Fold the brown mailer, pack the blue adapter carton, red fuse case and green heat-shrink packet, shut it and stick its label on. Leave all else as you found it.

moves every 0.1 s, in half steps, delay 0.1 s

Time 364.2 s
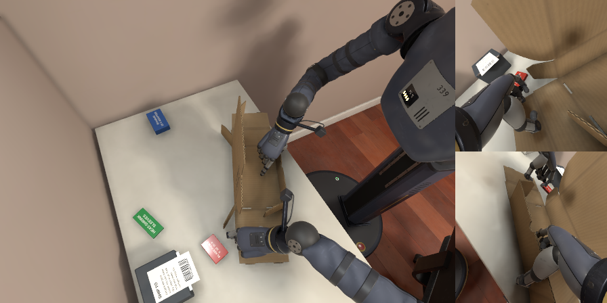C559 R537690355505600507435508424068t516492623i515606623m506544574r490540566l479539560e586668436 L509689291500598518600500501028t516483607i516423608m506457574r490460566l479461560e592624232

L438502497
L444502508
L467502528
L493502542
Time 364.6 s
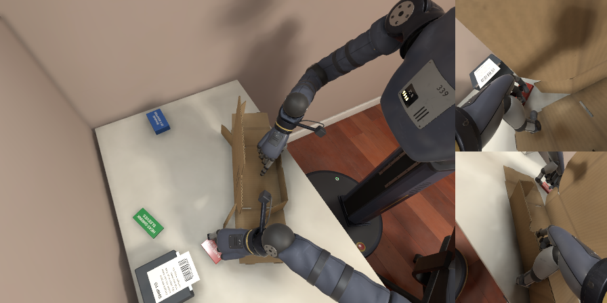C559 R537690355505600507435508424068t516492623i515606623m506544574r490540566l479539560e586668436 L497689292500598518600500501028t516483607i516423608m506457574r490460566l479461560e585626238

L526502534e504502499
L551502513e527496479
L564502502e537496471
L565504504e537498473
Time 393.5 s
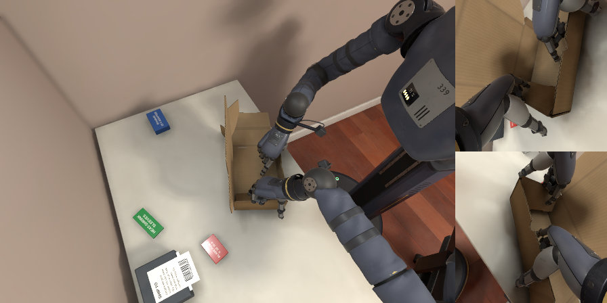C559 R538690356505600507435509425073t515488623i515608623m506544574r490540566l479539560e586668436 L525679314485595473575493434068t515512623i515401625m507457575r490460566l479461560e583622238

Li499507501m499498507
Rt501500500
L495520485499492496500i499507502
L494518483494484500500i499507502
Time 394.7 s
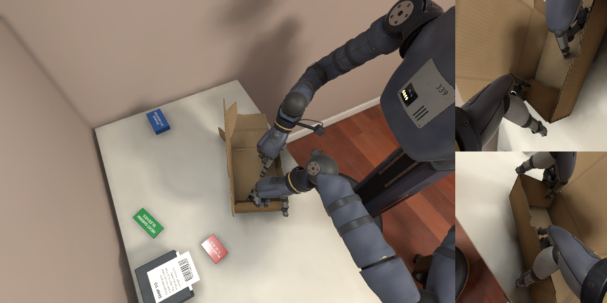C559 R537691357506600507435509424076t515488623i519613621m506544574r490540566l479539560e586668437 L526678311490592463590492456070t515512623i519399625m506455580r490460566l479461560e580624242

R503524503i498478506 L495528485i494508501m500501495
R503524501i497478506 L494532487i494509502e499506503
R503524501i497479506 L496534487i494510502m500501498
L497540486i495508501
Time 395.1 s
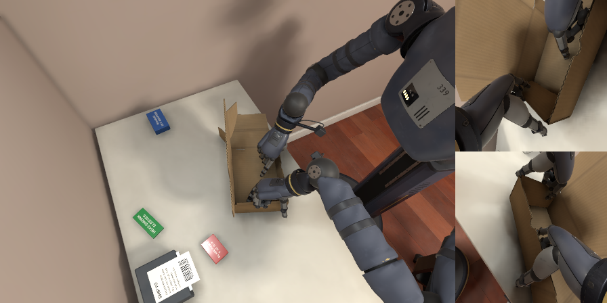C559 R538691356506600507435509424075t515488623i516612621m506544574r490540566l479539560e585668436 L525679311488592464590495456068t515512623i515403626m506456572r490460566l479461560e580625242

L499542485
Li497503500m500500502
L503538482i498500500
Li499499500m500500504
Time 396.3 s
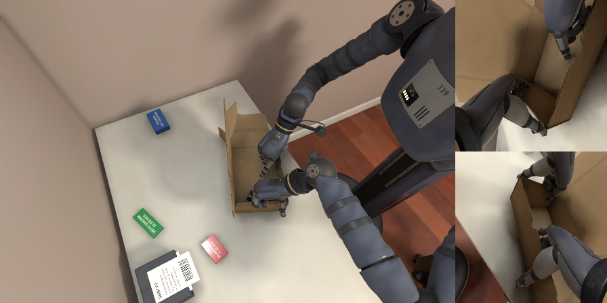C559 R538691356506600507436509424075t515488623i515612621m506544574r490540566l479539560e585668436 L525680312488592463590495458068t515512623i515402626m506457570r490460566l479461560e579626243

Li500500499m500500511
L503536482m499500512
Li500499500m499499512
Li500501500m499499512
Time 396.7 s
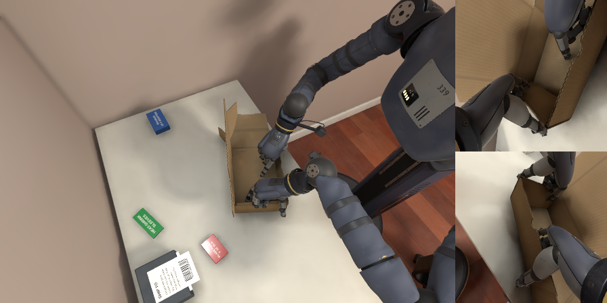C559 R538691356506600507436509424075t515488623i515612621m506544574r490540566l479539560e585668436 L525680312488592463590494458068t515512623i516400625m506458572r490460566l479461560e579626243

Li499502501m500498512
Li499503500m500498512
Li499503501m500497512
hold
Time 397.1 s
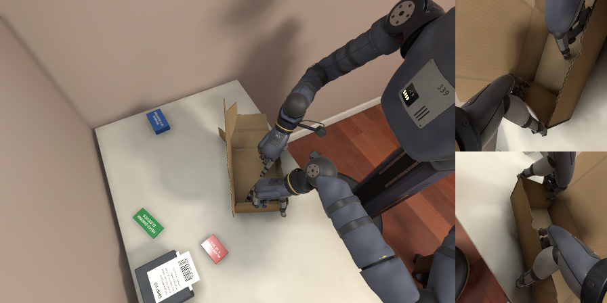C559 R538691356506600507436509424075t515488623i515612621m506544574r490540566l479539560e585668436 L525680312488592463590494458067t515512623i516401625m506459573r490460566l479461560e579626243

Li499504501
hold
Lm499496512
hold
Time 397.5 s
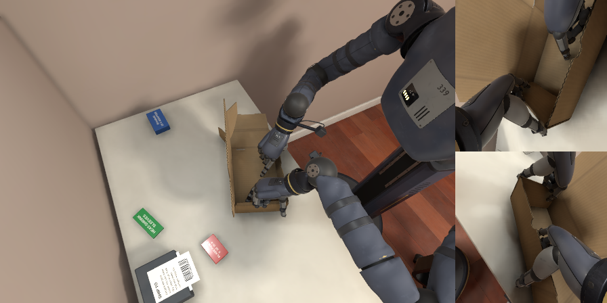C559 R538691356506600507436509424075t515488623i515612621m506544574r490540566l479539560e585668436 L525680312488592463590495458067t515512623i516401626m507458573r490460566l479461560e579626243

Li499503500
hold
hold
Li499503501
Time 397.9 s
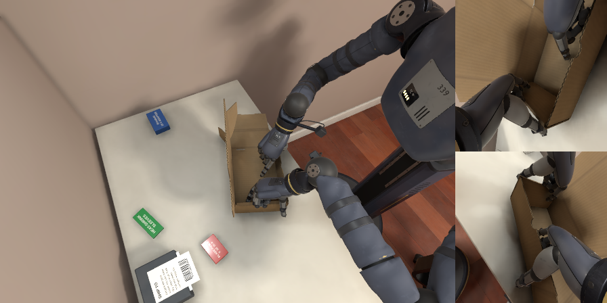C559 R538691356506600507436509424075t515488623i515612621m506544574r490540566l479539560e585668436 L525680312488592463590495458067t515512623i516402625m506458573r490460566l479461560e579626243

Ri500479506 Li499504501m500496511
hold
hold
R499526504 L502526480500494494500m499496511
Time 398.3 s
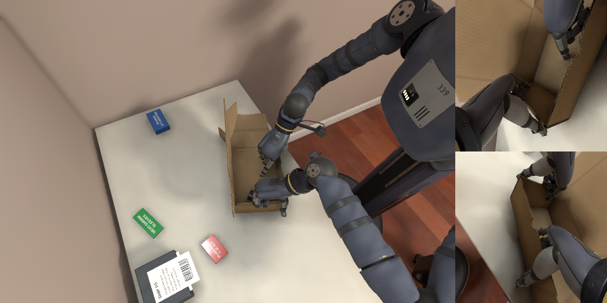C559 R538691356506600507436509424075t515488623i515612621m506544574r490540566l479539560e585668436 L525680312488592463590494458067t515512623i515403626m507458573r490460566l479461560e579626243

L503516478500492494500
R500528506 L501506477498492494500
L499500479i499504501m499497508
R500530506 L496506489500504494500m499497505
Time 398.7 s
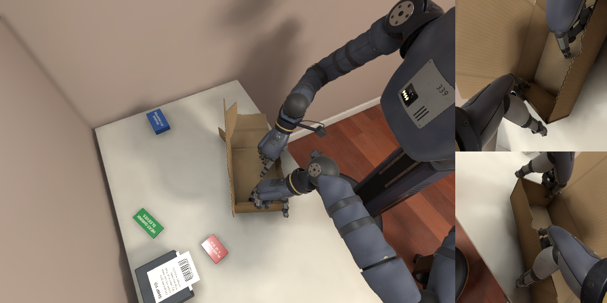C559 R538691355506600507436509424074t515488623i515610622m506544574r490540566l479539560e586668436 L527679310491592462591493460069t515512623i516401626m506454582r490460566l479461560e579625242

L492512496498514494500m499499503
R501532515i501482505 L494510494495500497500i498506501m500499502
R500532519 L497508491493480498500m500499501
R501530521 L496498487499482498500i498504500m500500499
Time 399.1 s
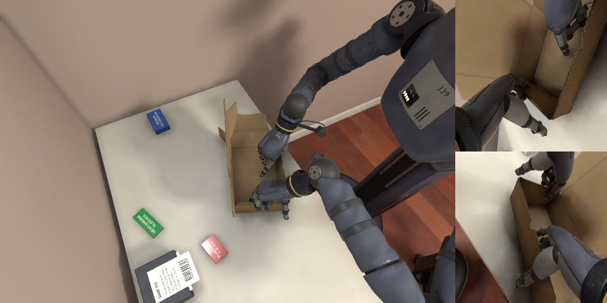C559 R538691356505600506436508424075t515488623i516611621m506544574r490540566l479539560e586668437 L527679310492591460591491460070t515512623i517401626m506454583r490460566l479461560e579625243

R501530516 L496492482504494499500m500501498
L496504482i496505501m500502495
R501528510 L496520489i496507501m501502494
R501528508i498478506 L495526491500494500500i495509502m501501494
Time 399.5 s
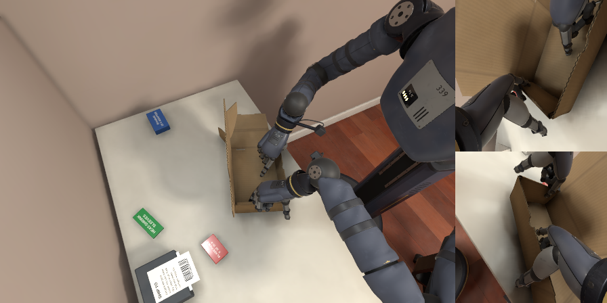C559 R538691356505600506436508424076t515488623i517613621m506544574r490540566l479539560e586668437 L527679309492592463591492460070t515512623i518399625m506456578r490460566l479461560e580625241

R500528506 L495530491i495509501m500501497
R499528504i498478506 L496536489i495508501m500501497
R501530502t501500499i498478506 L498540488i495506500e501506502
Rt501500500 L500540487
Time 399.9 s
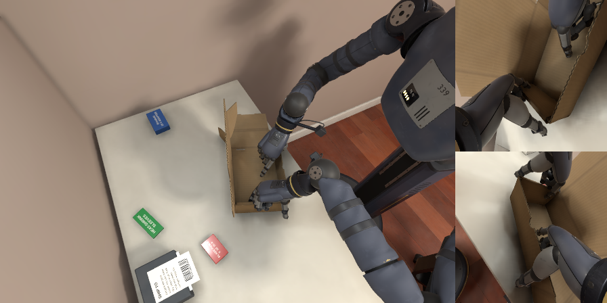C559 R538691356505600506436508424075t515488623i515612621m506544574r490540566l479539560e586668437 L526680310489593464592496461067t515512623i516403626m507456574r490460566l479461560e580626242

Rt500500501 L499538485
R498530507
Li496505501
Lm499500500
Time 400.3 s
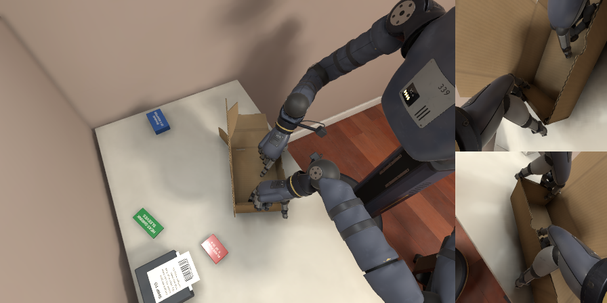C559 R538691355505600506436508424075t515488623i514611621m506544574r490540566l479539560e586668436 L526680310488593464592496461067t515512623i515404626m507457574r490460566l479461560e580626242

hold
Ri501480506
Li496504500m498500500
hold
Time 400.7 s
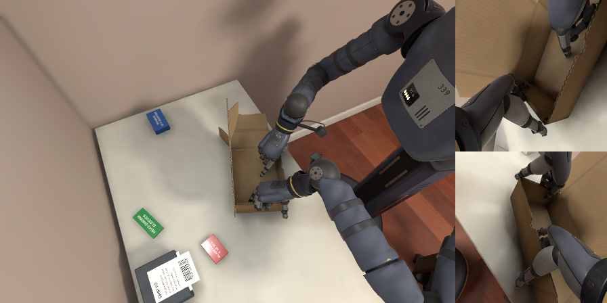C559 R538691355505600506435508424075t515488623i514611621m506544574r490540566l479539560e586668436 L526681310488593464592496461067t515512623i515404626m507456574r490460566l479461560e581626242

Ri501480506 Li496503500
Li496503500
Lm498500501
Ri502480506 Li496502500
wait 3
Li495502499
hold
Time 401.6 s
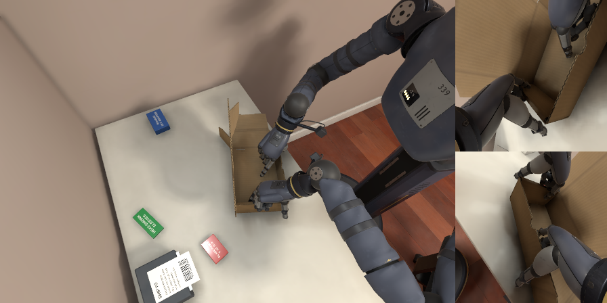C559 R538691355505600506435508424075t515488623i515611621m506544574r490540566l479539560e586668436 L526680310488593464592497461068t515512623i516403626m506456574r490460566l479461560e581626241

Li494501499
Lm499501500
Li494502500
Li494503500
hold
hold
Li494503500
hold
hold
Lm499500500
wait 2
Li494502499
L500524487496496489500
L500502494498496488500
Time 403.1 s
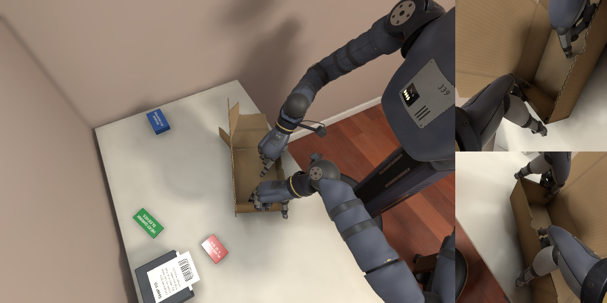C559 R538691356505600506435508424074t515488623i515611621m506544574r490540566l479539560e586668436 L526680310489593465592496461067t515512623i516403626m506457574r490460566l479461560e581626241

Ri502480506 L499480496504500488500
L496460493512506492500
L496448489517512494500i498505501
Rt500499500 L499448484521516493500m501500500
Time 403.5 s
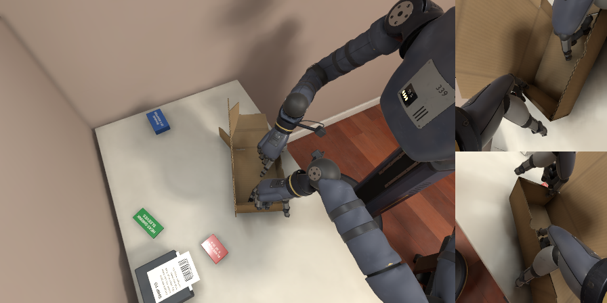C559 R538691355505600506435508424074t515488623i516610622m506544574r490540566l479539560e586668437 L527675310493595471590493457068t515512623i512402625m505457574r490460566l479461560e583622237

L496456470522520495500i500505501
Ri501482505 L492472450523524499500i501496500
L488484432522528501500i503490499
L490488425520528502500i504490498
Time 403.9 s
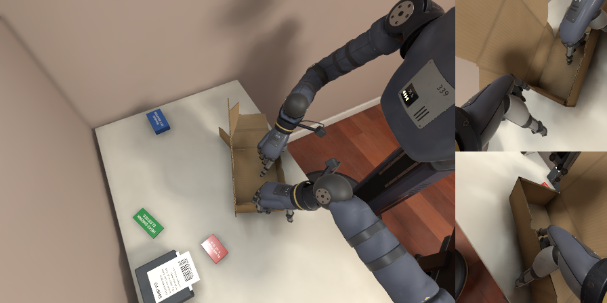C559 R538691355505600506435508424074t515487623i516609622m506544574r490540566l479539560e586668437 L527666303492599487581499441068t515512623i512402626m506457574r490460566l479461560e597615227

L482486426520528502500
Ri501482505 L467486431518528498500i501496499
L452484432515528493500
L443484435511528490500
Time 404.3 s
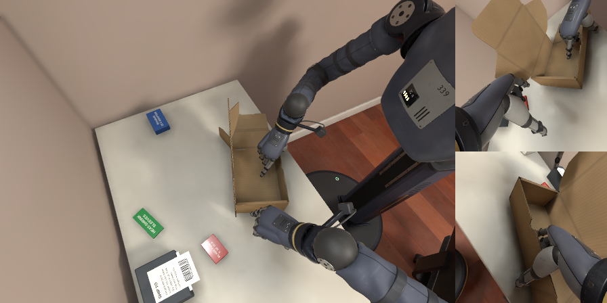C559 R538691355505600506435508424074t515487623i515609622m506544574r490540566l479539560e586668437 L522663287491600502567508426071t515512623i515396624m506457574r490460566l479461560e605611223

L437486451510526491500
Rt500501500 L440492478506522494500e443504525
L444496497504516494500e440504530
Ri501482505 L446496501502514493500
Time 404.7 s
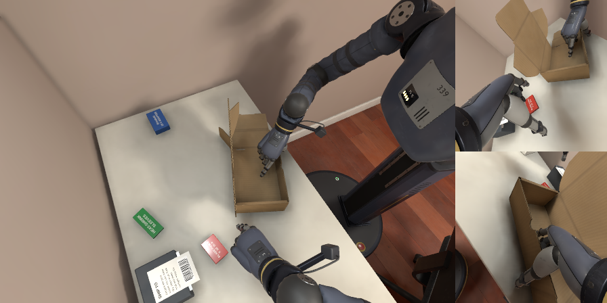C559 R538691355505600506435508424074t515488623i515609622m506544574r490540566l479539560e586668437 L510660279498600510553509416072t515512623i515394624m506457574r490460566l479461560e594612228

L456500514500512494500
L474502542501508497500
L502504552
L537506534503500501500
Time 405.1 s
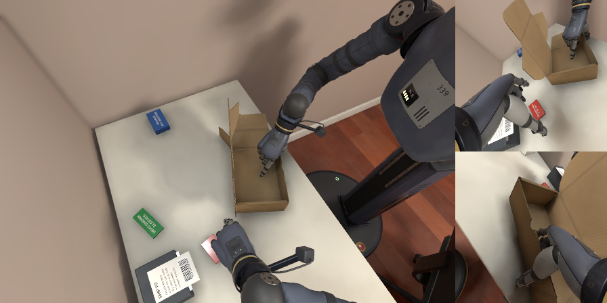C559 R537691355505600506435508424073t515488623i515609622m506544574r490540566l479539560e586668437 L503659285502599512547509412072t515512623i515394624m506457574r490460566l479461560e586614233

L559506514503498503500
Ri500482505 L564506510505496503500
L558508521504494501500e551488470
L550506536502488499500e539488479
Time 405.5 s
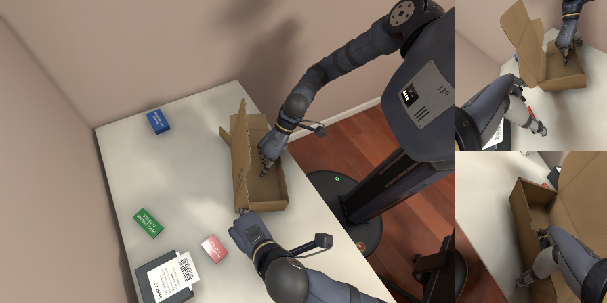C559 R538691355505600506435508424073t515488623i515609622m506544574r490540566l479539560e586668437 L516660289500599514549512413072t515512623i514394624m506457574r490460566l479461560e597613226

L541502548500482500500e525492487
L528498558500478500500e509492495
L513494563498474501500i503497500
L495492567498470501500
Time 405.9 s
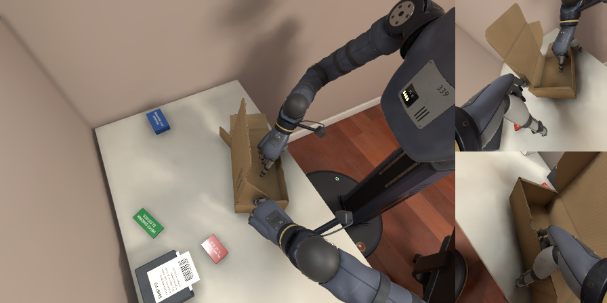C559 R538691355505600506435508424073t515488623i515609622m506544574r490540566l479539560e586668437 L524660298498599514559512420070t515512623i513397624m506457574r490460566l479461560e601611224

L480492568499468503500i504496499
L468496563497468503500i503495499
L458500556495468504500i503494498
L449504549496466506500i502494498
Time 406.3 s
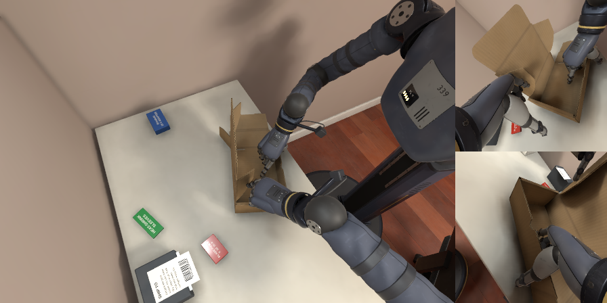C559 R538691355505600506435508424073t515488623i515609622m506544574r490540566l479539560e586668437 L521658312493599510578512438070t516512623i516397625m506457574r490460566l479461560e590613230

L451506535496470506500i501494498
L466506520497480503500i500494498
L490504508498490501500i499496498
Ri501482505 L522504501496494499500i499495498
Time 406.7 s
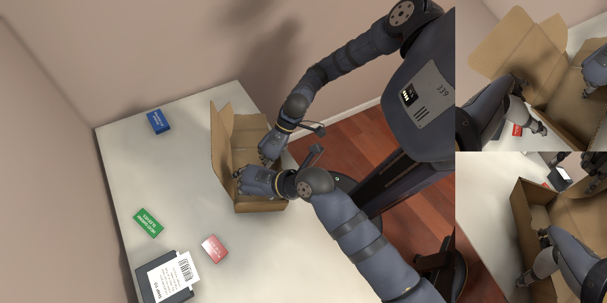C559 R538691355505600506435508424073t515488623i515609622m506544574r490540566l479539560e586668437 L514659319489599506588512453071t515512623i517395624m506457574r490460566l479461560e583616236

L542504499493494498500i499495498
L548504499492494496500i498497499
L549504501494496496500i499500500e508492493
L547504503495496497500i499501500
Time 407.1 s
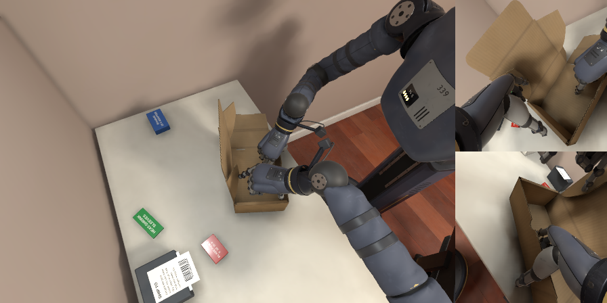C559 R538691355505600506435508424073t515488623i515609622m506544574r490540566l479539560e586668437 L524659319490599501590510457074t515512623i515391622m506457574r490460566l479461560e585615234

L548504505493496498500
L548504505492494496500i500501500
L537504504494496496500i500502501
L518504503
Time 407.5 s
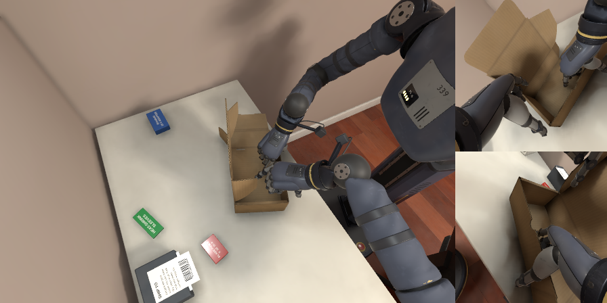C559 R538691355505600506435508424073t515488623i515609622m506544574r490540566l479539560e586668437 L535659319491600497591507460073t515512623i515392623m506457574r490460566l479461560e586616234

hold
Ri502482505
hold
hold
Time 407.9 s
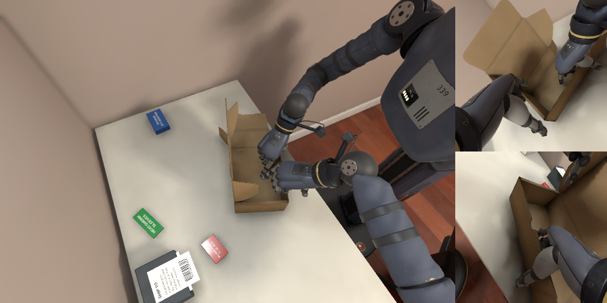C559 R538691355505600506435508424073t515488623i515609622m506544574r490540566l479539560e586668437 L537660319492600496591505460072t515512623i515394623m506457574r490460566l479461560e586616234

hold
R501494502513508489500t500514501i500485504
R499456498511516488500t500517499i500484503 L494504502500502500500
R492434503502522493500t500515495i499486501 L489512510499514498500
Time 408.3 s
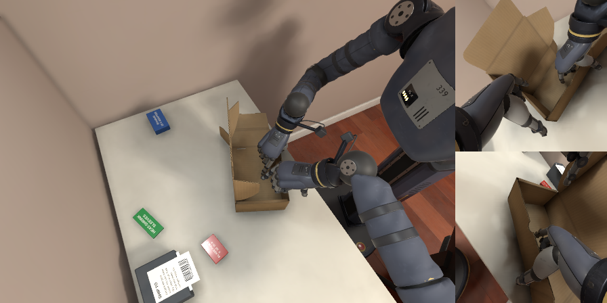C559 R538687355509599508431512428054t516500624i516595626m506544574r490540566l479539560e583668434 L536660320492600496591505459072t515512623i515394623m506457574r490460566l479461560e586616234

R492432515496524499500t500512488i499490492 L485522518499528496500
R494446534492528503500t500511485i499489486 L484526522501536496500
R494462551489532504500t500506491i501490484 L483526525501538496500
R496478565489534504500t500504494i500498492 L480528523498536494500
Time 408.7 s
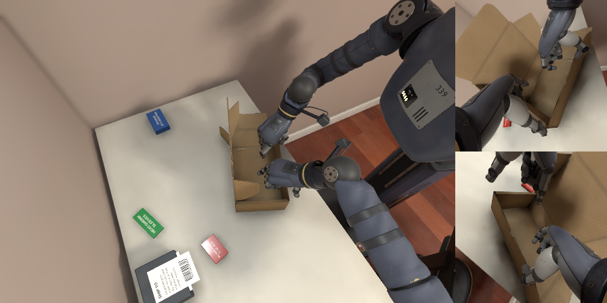C559 R536674362508600499417506444032t516514609i515580612m506544574r490540566l479539560e584667436 L533665324495600497578502438072t515512623i515394623m506457574r490460566l479461560e584616235

R497490575491534503500t500501499i501499497 L480528523498536494500
R499498578492534503500t500505499i500497500m500500499r500500499l500500499 L482528523501536496500
R499506580492534503500t500501499i501498498m500499500l501500500 L482528523501536496500e478500518
R500516578492536503500t500504499i500496499m500500499l500500499 L484532520501534496500e474498523
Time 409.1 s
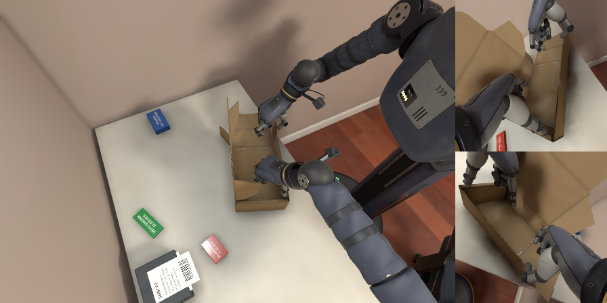C559 R535673378504599491406501467027t516518607i516577609m506544574r490540566l479539559e595668447 L529671329498600497558499419072t515512623i515394623m506457574r490460566l479461560e579617239

R500528576492536501500t500508498i501492497m500500497r500500497l500500497 L485540518501530496500
R499542574491534499500t500499500i500501499m500500501r500500501l500500501 L491564511499518498500
R501548567492532501500t500496500m500500501l500500501 L497584503
R502532539496520501500m500500502 L502572499
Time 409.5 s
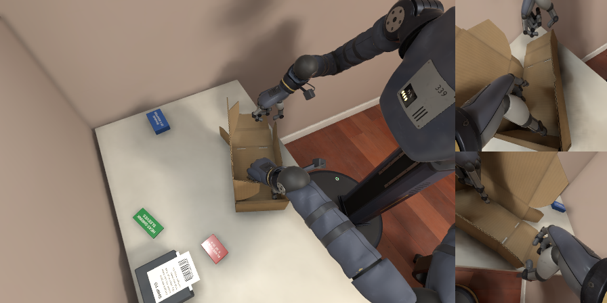C559 R535680392502599484401500490023t516521607i516574607m506543573r490540565l479539559e607668454 L526682332500600497546497411072t515512623i515394623m506457574r490460566l479461560e576619243

R502510512 L502548499
L500536500
L499534498
L501528497
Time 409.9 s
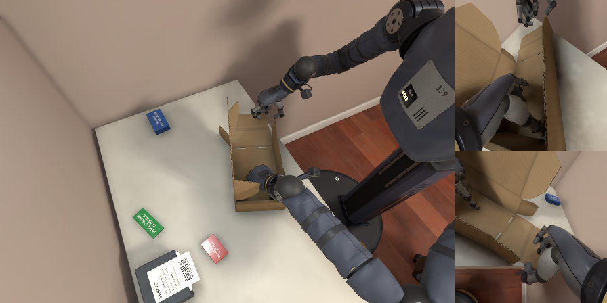C559 R536682396500599483400499496029t516517607i516577607m506543574r490540566l478539559e613668457 L526691332498600499546500411073t515513623i514393623m506457574r490460566l479461560e577625245

Li501501500
hold
Li502502501
Lt501498501
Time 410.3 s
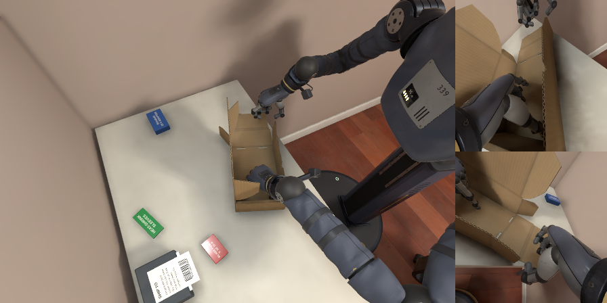C559 R536683395500599483400499496029t516517607i516577607m506543574r490540566l478539559e613668456 L526691332498600499546500411074t515514622i514393623m506457574r490460566l479461560e577626245

Li502502501
Lt500497501i502502501
R497502499
hold
Lt500496501
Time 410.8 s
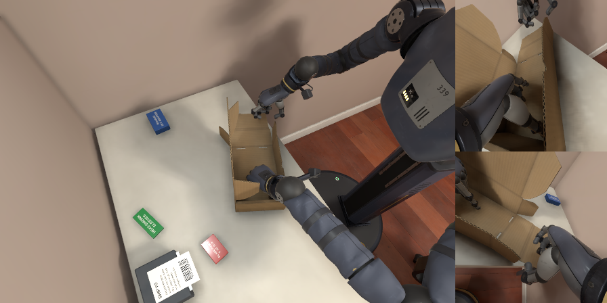C559 R536682395500599483400499496029t516517607i516577607m506543574r490540566l478539559e613668456 L526691332498600499546500411073t515514623i515394623m506457574r490460566l479461560e577626245

Li502503501
Lt501496501
R500508500
R508520499 Lt501495502
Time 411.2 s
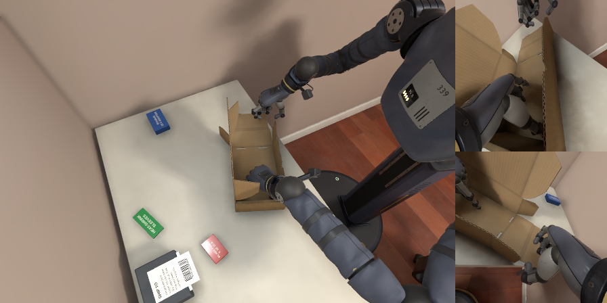C559 R536683395500599483400499496029t516517607i516577607m506543574r490540566l478539559e614668457 L526691332498600499546500411074t515514622i515393623m506457574r490460566l479461560e577626245

R512530498 Li502504501
R509532497 Lt500494502
R501526483 Li502505502
R491514461 Li502507503
